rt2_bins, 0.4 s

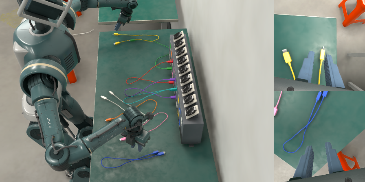R 405 -371 177, 4 6 -100, 83 -56 0, 24. L 312 601 71, -46 9 -88, 18 98 0, 21. Base. Camera 408 -1256 1427, 0 69 -72, 100 -3 -2

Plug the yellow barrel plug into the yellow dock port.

0 128 128 128 128 128 128 200 124 136 116 128 128 141 207 128 128 128
